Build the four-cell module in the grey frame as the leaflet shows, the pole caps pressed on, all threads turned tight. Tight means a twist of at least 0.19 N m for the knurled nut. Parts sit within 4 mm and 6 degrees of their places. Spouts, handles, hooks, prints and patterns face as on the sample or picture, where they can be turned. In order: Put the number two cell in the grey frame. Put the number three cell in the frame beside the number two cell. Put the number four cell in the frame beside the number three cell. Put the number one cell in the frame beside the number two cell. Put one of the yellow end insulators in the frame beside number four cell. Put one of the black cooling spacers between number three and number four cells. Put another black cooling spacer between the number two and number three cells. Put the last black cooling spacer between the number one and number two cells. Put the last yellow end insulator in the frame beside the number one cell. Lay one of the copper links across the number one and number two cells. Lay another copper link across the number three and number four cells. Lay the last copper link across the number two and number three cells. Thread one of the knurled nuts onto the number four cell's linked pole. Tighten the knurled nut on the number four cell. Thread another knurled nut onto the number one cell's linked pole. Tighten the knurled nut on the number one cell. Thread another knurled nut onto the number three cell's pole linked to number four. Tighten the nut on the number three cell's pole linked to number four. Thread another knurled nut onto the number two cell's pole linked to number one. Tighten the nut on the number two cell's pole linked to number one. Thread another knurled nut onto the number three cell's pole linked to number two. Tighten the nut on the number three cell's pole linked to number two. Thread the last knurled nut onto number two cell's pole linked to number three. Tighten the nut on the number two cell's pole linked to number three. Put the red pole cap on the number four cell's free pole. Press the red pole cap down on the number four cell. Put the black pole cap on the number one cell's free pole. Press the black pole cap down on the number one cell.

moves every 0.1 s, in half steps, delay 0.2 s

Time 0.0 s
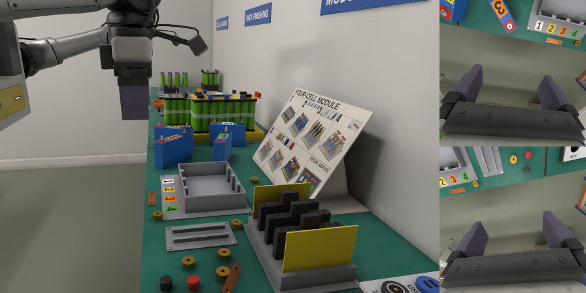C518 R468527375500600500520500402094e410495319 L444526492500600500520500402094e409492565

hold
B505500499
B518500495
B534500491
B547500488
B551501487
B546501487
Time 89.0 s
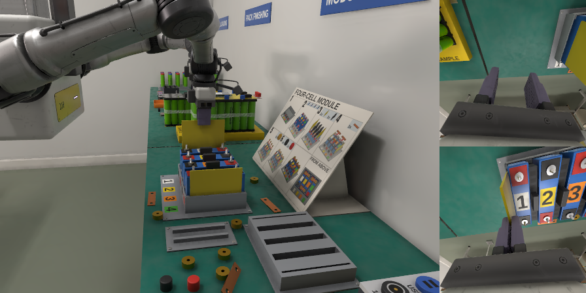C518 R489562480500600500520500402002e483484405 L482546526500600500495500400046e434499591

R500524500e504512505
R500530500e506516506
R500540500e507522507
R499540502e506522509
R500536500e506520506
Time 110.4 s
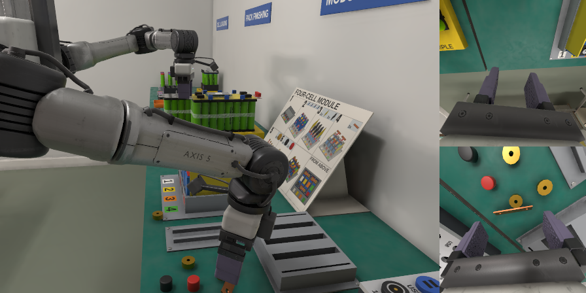C518 R510589363486599505533500594094e446515330 L471546523500600500495500400046e422500589

R501520498500500500497
R506540499
R506550499500498500500
R503550499
R501538498
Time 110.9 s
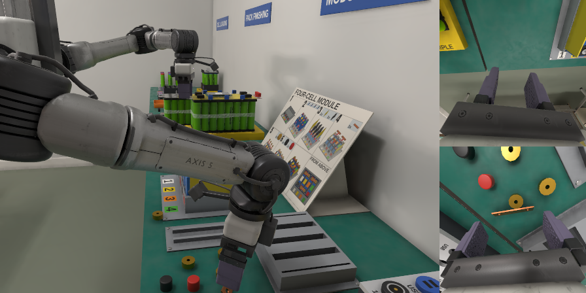C518 R510594363486599505533500595094e448518331 L471546523500600500495500400046e422500589

R500524500
R500510500
hold
hold
R500500500500500500477
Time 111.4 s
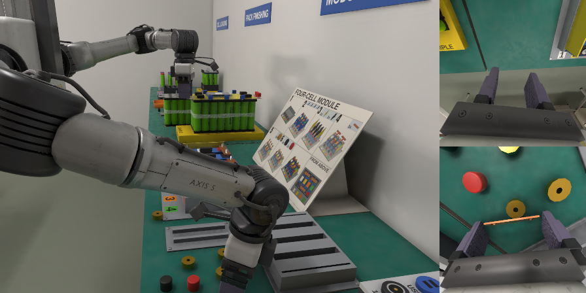C518 R511602363486599505532500595091e449521332 L471546523500600500495500400046e422500589

hold
hold
hold
hold
hold
hold
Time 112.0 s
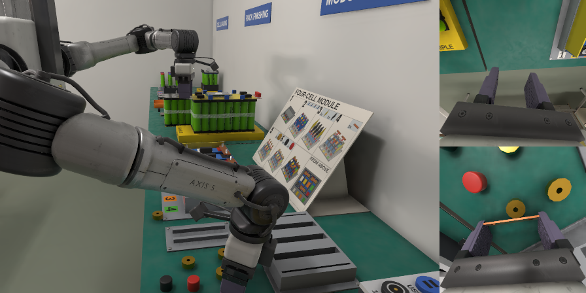C518 R511602363486599505532500595078e449521332 L471546523500600500495500400046e422500589

hold
R500482500
R499462502
R497438512499498497500e488468490 Le500500500
R491424528502496494500e484464485
R483422556503492485500e478466483
R474434581505486477500e481472485
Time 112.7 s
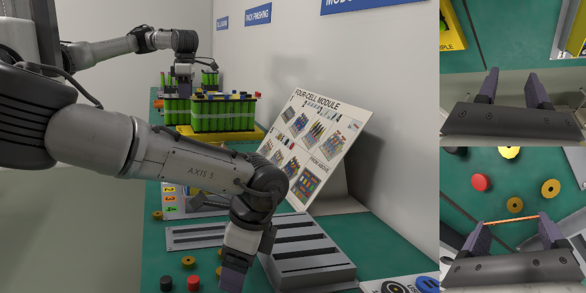C518 R510592365488599505531499595078e446516330 L471546523500600500495500400046e422499589

R465448601504482472500
R464458613505482467500
R466468618503482466500
R463466619503480466500e522484521
R462466621500480467500e535478535
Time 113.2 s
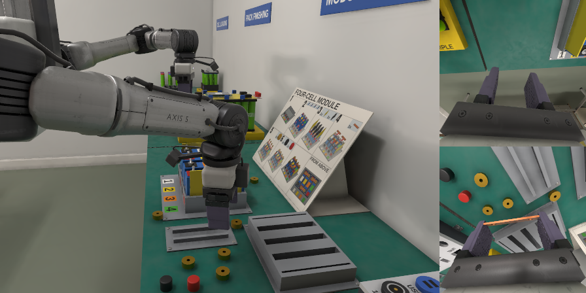C518 R502577389512599507516491598078e444511328 L471546523500600500495500400046e422500589

R463466619499482466500e544478546
R463466619499482466500e550480554
R464464617499482466500e557478571
R463466615496482466500
R464470610495484468500
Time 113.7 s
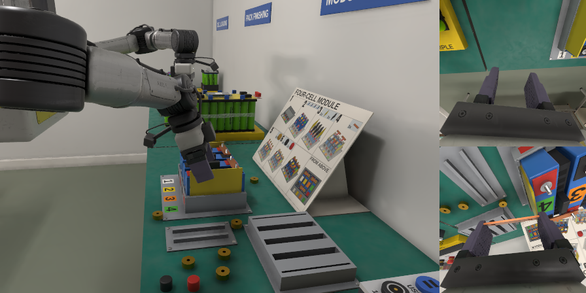C518 R492567422541590511495490599078e456505342 L471546523500600500495500400046e422500589

R469484599495486471500
R474502583495488475500
R481522559497492483500
R489534536498496489500
R495534516499498494500
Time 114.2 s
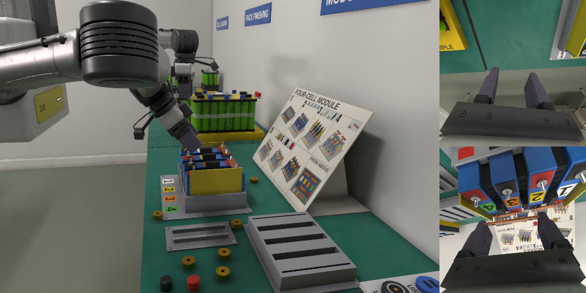C518 R484564449563576514480499598078e470504367 L471546524500600500495500400046e422500589

R497522505
R500512500
hold
hold
hold
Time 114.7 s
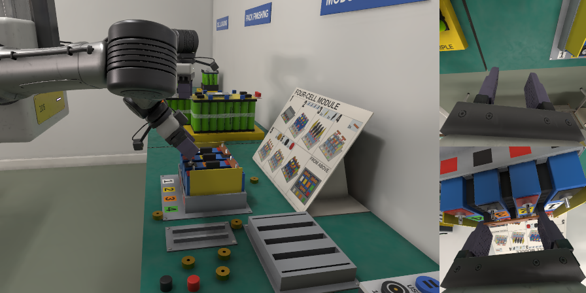C518 R483570452565575514479500598078e472508370 L471546523500600500495500400046e422500589

R500502500
R503504499
R503508499
R501510498
R500510500
R500510500
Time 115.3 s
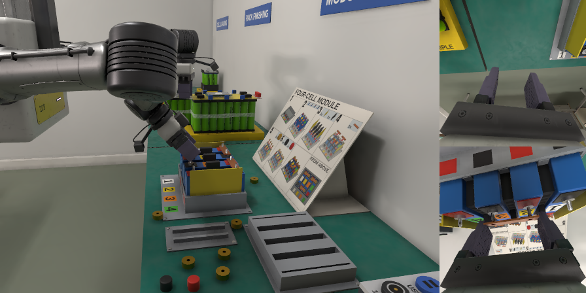C518 R484571451565575514479500598078e472509370 L471546523500600500495500400046e422500589

R500510500
R500508500
R500508500
R500508500
R500506500499500502510
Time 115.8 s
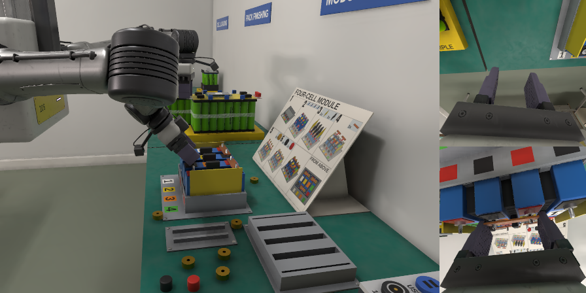C518 R484574451565575514479500598078e473511371 L471546523500600500495500400046e422500589

R500502500499500502509
hold
hold
R500502500
hold
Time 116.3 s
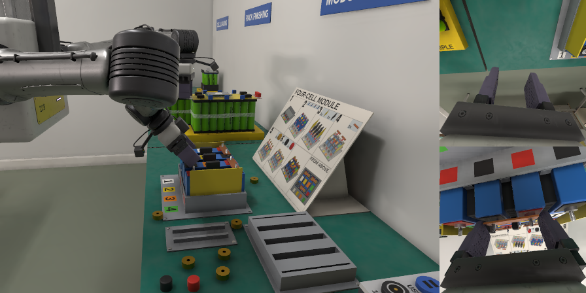C518 R484574451564575514479500598087e473511371 L471546523500600500495500400046e422500589

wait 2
R500484500
R500464500500500500460
R503444499500500500460
R503440495501500503460e488452490
R510452485500500507500
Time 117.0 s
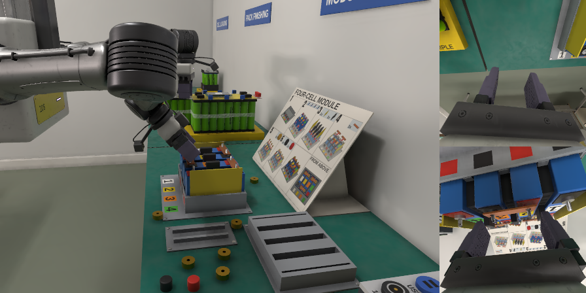C518 R484568451564576514479500598087e472506370 L471546523500600500495500400046e422500589

R521474471496498514460
R537500448492498523463
R550514430491498532500
R561522413488496540500
R567524405488494544500
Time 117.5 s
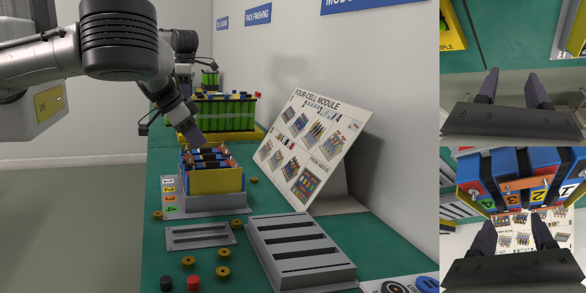C518 R491563441550586510478501598050e465500358 L471546523500600500495500400046e422500589

R564524406489496546500
R561522411490496544500
R551520421489494538500
R543520435492496531500
R531532456493498522500
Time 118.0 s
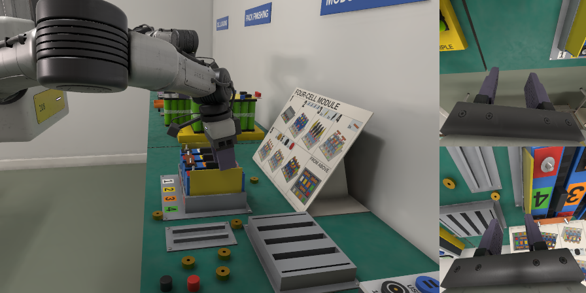C518 R508569416512599503474500596040e460503348 L471546523500600500495500400046e422500589

R519546474496498514500e511520512
R508564488e511524512
R502578497e509532508
R498574499e511532512
R500558500
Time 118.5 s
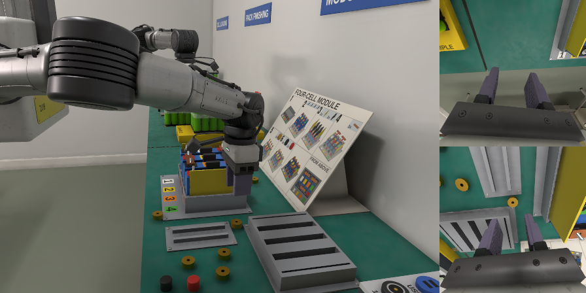C518 R512583409500600500472500596040e463510350 L471546523500600500495500400046e422500589

R502538501
R500524500
hold
R500504500
R500500500
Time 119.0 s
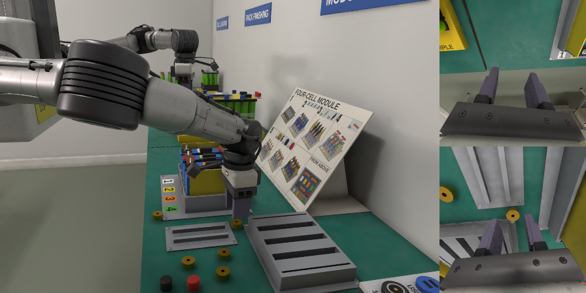C518 R512593409500600500472500596040e464515351 L471546523500600500495500400046e422500589

hold
R500502500
R500512500
R500522500
R500528500
R502528501500502500500
R502522501
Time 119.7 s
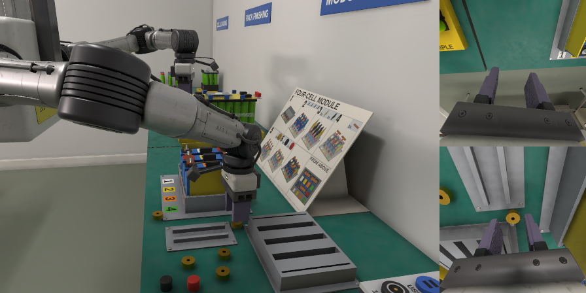C518 R512597409500600500472500596040e464517352 L471546523500600500495500400046e422500589

R500514500
R500506500
hold
R500500500500500500476
hold
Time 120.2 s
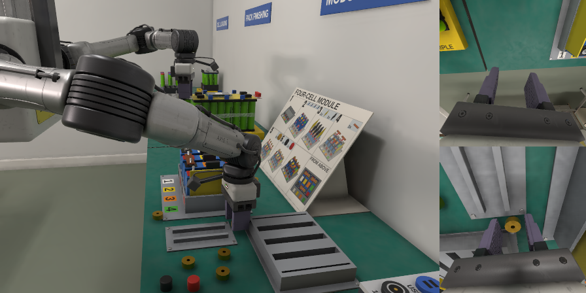C518 R512600410500600500473500596040e465519353 L471546523500600500495500400046e422500589

hold
hold
hold
hold
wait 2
R500500500500500500491
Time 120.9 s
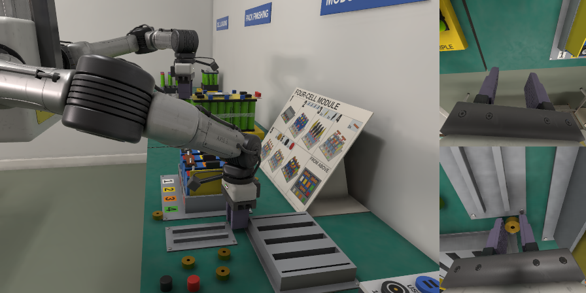C518 R512600410500600500473500596023e465519353 L471546523500600500495500400046e422500589

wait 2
R500484500
R500464500
R502438501e494466491
R501418503e494454494
R501404513500494500500
R500400529499488502500
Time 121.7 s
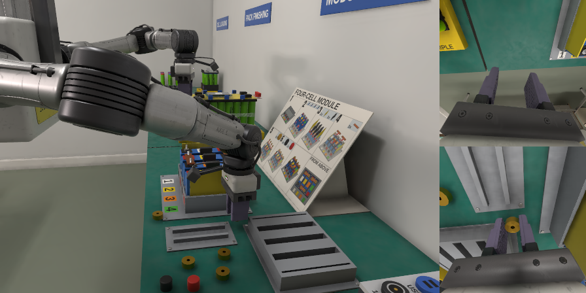C518 R512590410500600500473500596023e464512351 L471546523500600500495500400046e422500589

R499414549499480502500
R499434567500472500500
R500456577500468500500e522476550
R500474577500468500500e525482557
R499488567500474500500e520492549
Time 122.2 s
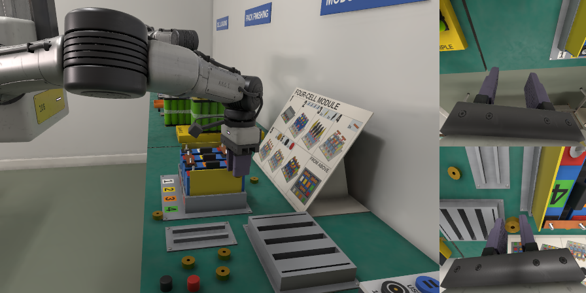C518 R512567424500600500454500589023e467503359 L471546523500600500495500400046e422500589

R499498552500480500500e515500539
R499506531500486500500
R498510513
R499508504
hold
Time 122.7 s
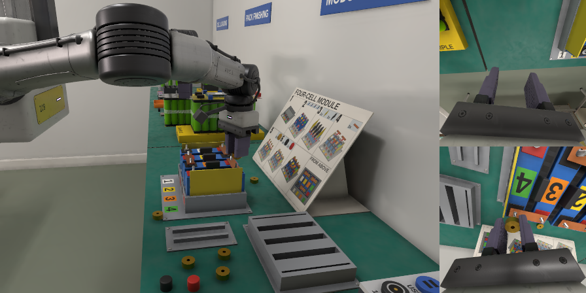C518 R512567435500600499440500580023e471503368 L471546523500600500495500400046e422500589

hold
hold
R501506498502496501500
R501512498
R500512500501496498500
R502510501
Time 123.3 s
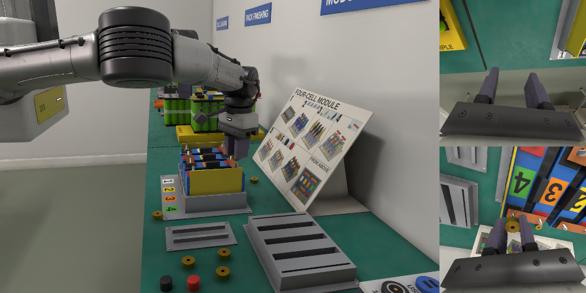C518 R512568436500600500438500579023e471504368 L471546523500600500495500400046e422500589

R502510501
R500512500
R500510500
R500508500
R500504500
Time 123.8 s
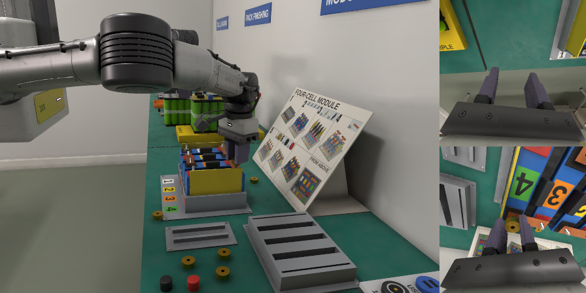C518 R513572436501600500437500578023e471506368 L471546523500600500495500400046e422500589

hold
hold
R500502500500550500500e501494503
R500502500500600500500
R500504500502618501500e501490506
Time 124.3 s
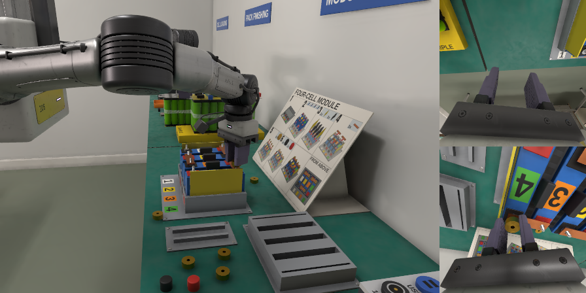C518 R513572436501600500441500581023e471505368 L471546523500600500495500400046e422500589

R500504500502620501500
R500502500499620502500e500488507
R500502500499620502500
R500502500500622500500e500486507
R500502500500622500500
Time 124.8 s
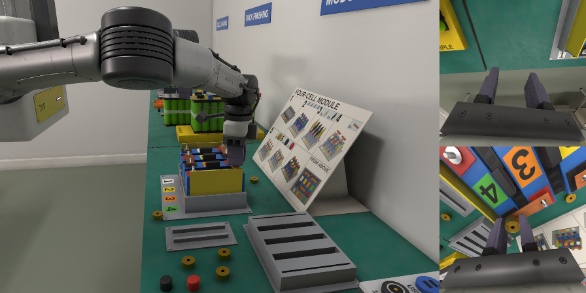C518 R513572436500600500554500584023e471503369 L471546523500600500495500400046e422500589

R500502500500620500500e500488507
R500502500500620500500
R502502501502622501500e500488507
R502502501502622501500
R502502501500622500500e499482509
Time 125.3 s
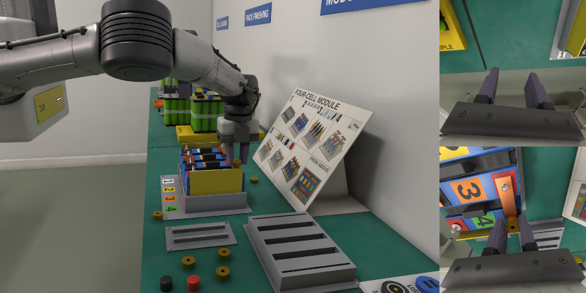C518 R512572436500600500600500499023e471499370 L471546523500600500495500400046e422500589

R502502501500620500500
R502504501500620500500e500484512
R502504501500620500500
R502504501502622501500e498480513
R502504501502622501500
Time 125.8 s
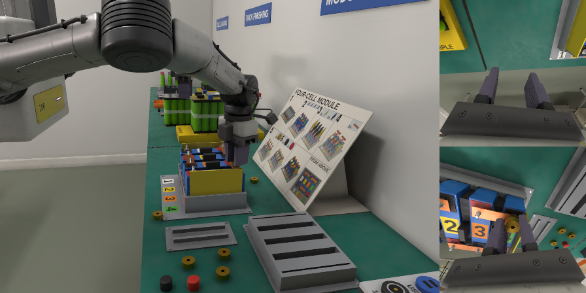C518 R512572436500600500542500409023e470495373 L471546523500600500495500400046e422500589

R502502501500620500500
R502502501500620500500
R502502501500620500500e501498503
R502502501500622500500
R502502501500620500500e501506498
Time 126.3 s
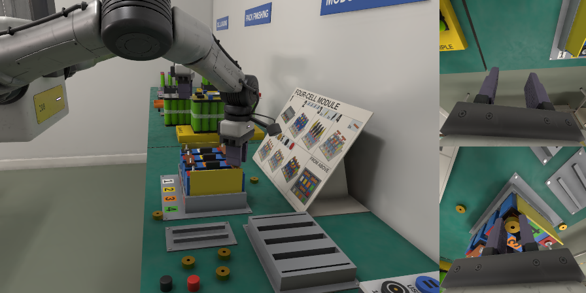C518 R512572436500600500436500423023e470491375 L471546523500600500495500400046e422500589

R500504500500612500510
R500504500500572500500
R500504500500526500500
hold
hold
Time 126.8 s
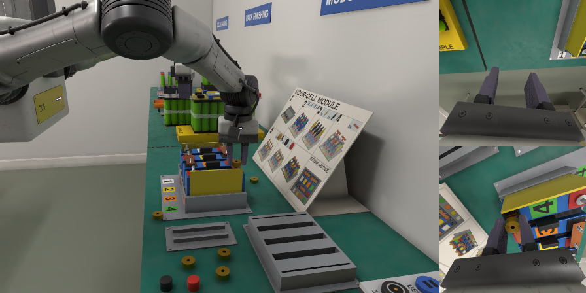C518 R512572436500600500400500500024e470491375 L471546523500600500495500400046e422500589

R502498501
hold
hold
hold
R500500500500450500500e503524485
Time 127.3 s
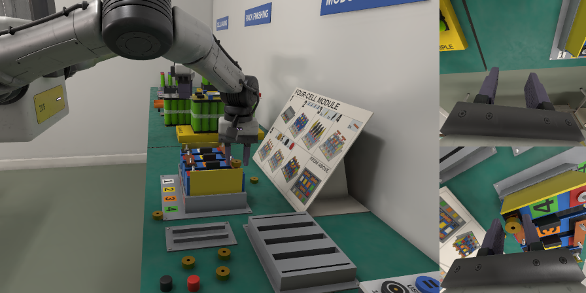C518 R513573436500600500400500500033e470491375 L471546523500600500495500400046e422500589

R500500500500400500500
R499500497500382500500
R500500500500380500500
R500502500500380500500e501516491
R500500500500378500500
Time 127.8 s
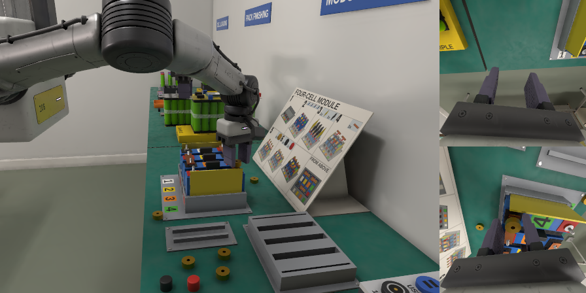C518 R513573436500600500439500421033e471498371 L471546523500600500495500400046e422500589

R500500500500380500500e500512493
R500500500500380500500
R500498500500380500500e501510496
R500500500500380500500
R500500500501380498500e501510496
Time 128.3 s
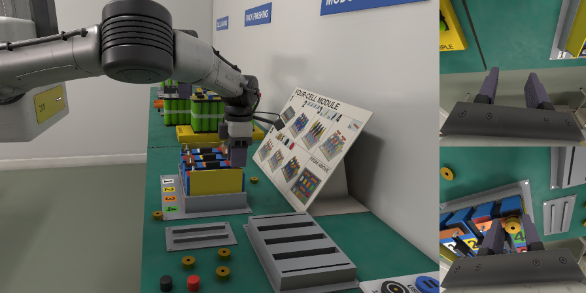C518 R513572436500600500545500411033e471501370 L471546523500600500495500400046e422500589

R500500500501378498500
R500500500500378500500
R500500500498380499500e501508498
R500500500498380499500
R502500501500380500500e499506497
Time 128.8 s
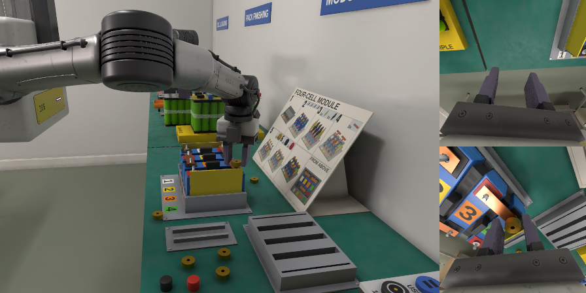C518 R513572436500600500600500491033e471505368 L471546523500600500495500400046e422500589

R500502500500380500500
R500500500500380500500e499506497
R500500500500378500500
R500498500501380498500
R500500500501380498500e501508498
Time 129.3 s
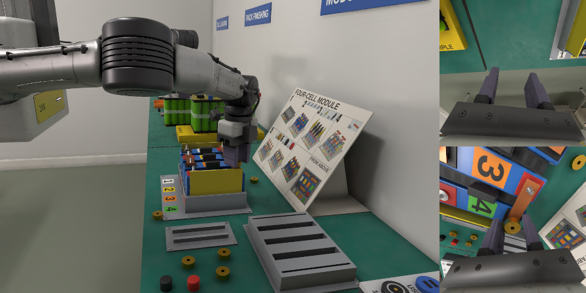C518 R513572436500600500551500586033e471507368 L471546523500600500495500400046e422500589

R500500500500380500500
R500500500500380500500e500502500
R500500500500388500483
R500498500500428500500
R500500500500474500500
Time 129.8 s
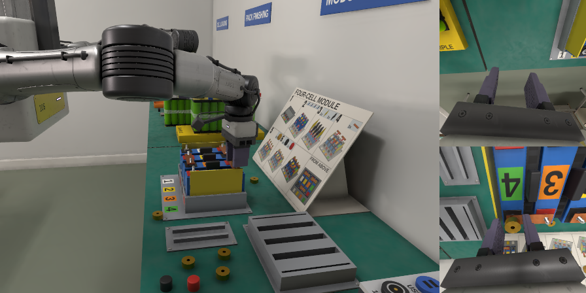C518 R513572436500600501447499585033e471509367 L471546523500600500495500400046e422500589

hold
hold
hold
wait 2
R500500500500550500500
R500502500500600500500e498492499
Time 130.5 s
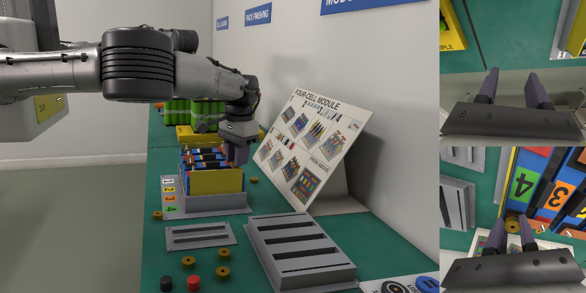C518 R513572436500600500438499578023e471509367 L471546523500600500495500400046e422500589

R500502500500618500500
R500502500500620500500e499488502
R500502500500620500500
R500502500500620500500
R499502502500620500500e499490502
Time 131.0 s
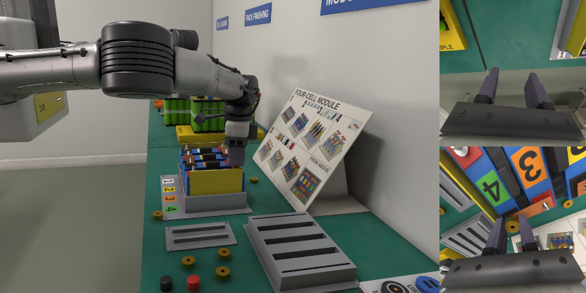C518 R513572436500600500545499589023e471507367 L471546523500600500495500400046e422500589

R499502502502620501500
R499502502501622503500e501492506
R499502502501622503500
R501502503500622500500e499488504
R502502501500620500500
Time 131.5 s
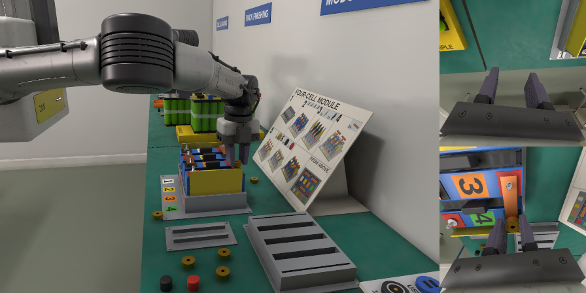C518 R512572435500600500600500498023e471505368 L471546523500600500495500400046e422500589

R502502501500620500500e499488504
R502502501500622500500
R502502501500622500500e500488507
R502502501500620500500
R502502501500620500500e500488507
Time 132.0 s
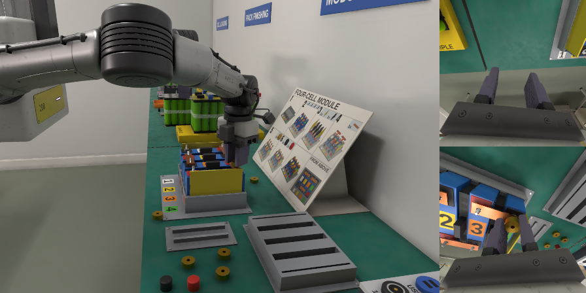C518 R512572436500600500551500414023e471502369 L471546523500600500495500400046e422500589

R502502501502622501500
R502502501502620501500e498486503
R502502501500620500500
R503502499500620500500e499482509
R503502499500622500500
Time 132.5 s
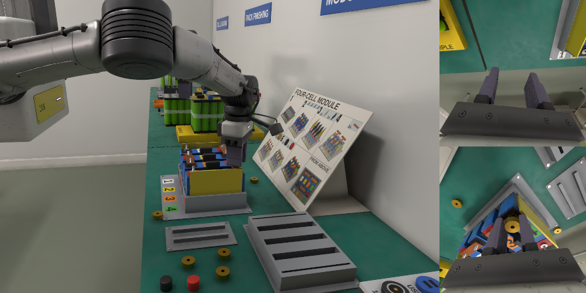C518 R512572436500600500445500416023e471498371 L471546523500600500495500400046e422500589

R503502499500622500500
R501502498500614500510e498482511
R501502498500572500500
hold
hold
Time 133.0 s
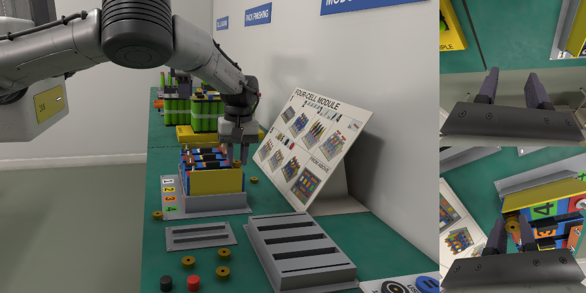C518 R512572436500600501400500499023e470494373 L471546523500600500495500400046e422500589

hold
hold
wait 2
R500498500500450500500
R500498500498402499500
R500500500500382500500e503516492
